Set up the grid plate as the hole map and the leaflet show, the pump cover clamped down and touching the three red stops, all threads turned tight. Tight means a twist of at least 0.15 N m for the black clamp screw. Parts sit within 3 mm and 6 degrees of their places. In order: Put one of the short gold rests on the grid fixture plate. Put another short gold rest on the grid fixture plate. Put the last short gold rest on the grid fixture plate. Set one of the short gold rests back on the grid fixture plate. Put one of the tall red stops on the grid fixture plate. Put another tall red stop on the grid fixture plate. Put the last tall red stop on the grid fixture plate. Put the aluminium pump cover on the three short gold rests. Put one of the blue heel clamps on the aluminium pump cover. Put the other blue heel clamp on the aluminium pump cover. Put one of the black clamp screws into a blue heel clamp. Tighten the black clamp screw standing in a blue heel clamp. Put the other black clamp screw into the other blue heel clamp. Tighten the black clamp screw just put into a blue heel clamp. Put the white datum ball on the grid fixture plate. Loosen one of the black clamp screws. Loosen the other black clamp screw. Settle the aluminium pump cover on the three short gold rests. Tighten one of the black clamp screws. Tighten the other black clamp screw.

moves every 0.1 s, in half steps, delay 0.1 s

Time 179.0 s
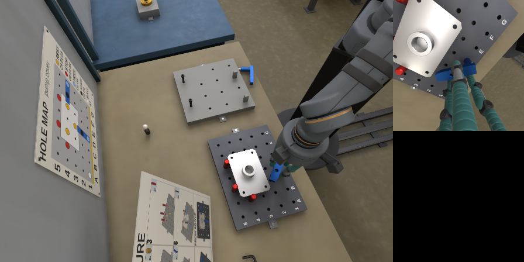C562 R554665309500600500505500600032e590555337

R487498510501566502500
R489500509501562502500
R490500510501554502500
R495498509501544502500
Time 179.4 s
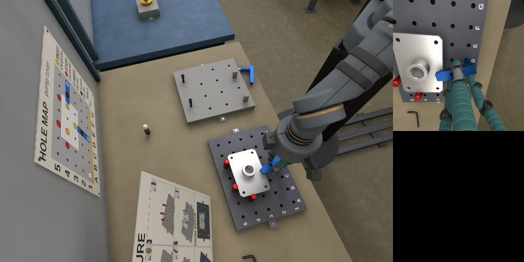C562 R551665311500600500553501585032e590556338

R495498507501526502500
hold
R498500501
hold
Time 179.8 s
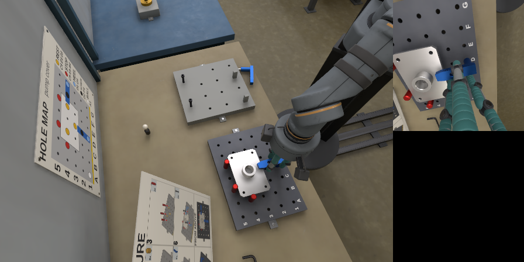C562 R550665312499600500570501571032e590556338

hold
R498502501
R498504501500502503500
R498506501
R500506500
